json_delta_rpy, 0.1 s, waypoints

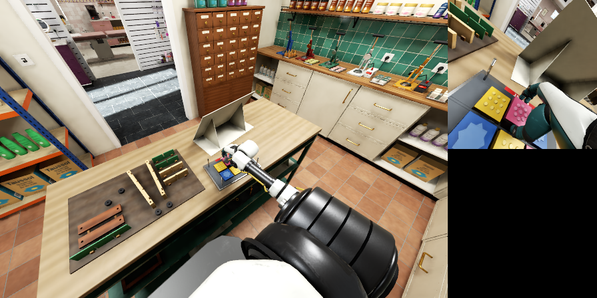R 458 -432 32, 11 -1 -99, 99 -11 11, 58, tips 16 13 125, 24 86 125, 6 86 126, -10 43 56, -22 41 51. Base. Head -40 46. Camera 54 -57 693, 53 -45 -72, -64 -77 0

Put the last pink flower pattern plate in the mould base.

{"arm": {"position": {"x": 0.1, "y": -0.2, "z": 1.4}, "rotation": {"roll": 0.5, "pitch": 2.9, "yaw": 0.0}, "grip": 0.67, "thumb": {"thumb_x": 0.0, "thumb_y": -7.1, "thumb_z": 0.0}, "index": {"index_x": -0.1, "index_y": -0.8, "index_z": 0.0}, "middle": {"middle_x": 0.0, "middle_y": 0.4, "middle_z": 0.0}, "ring": {"ring_x": 0.5, "ring_y": -1.3, "ring_z": 0.9}, "little": {"little_x": 0.3, "little_y": 0.0, "little_z": -0.1}}, "base": {"forward": -0.5, "left": -0.5, "turn_left": 0.0}, "head": {"pan": 0.7, "tilt": -0.3}}
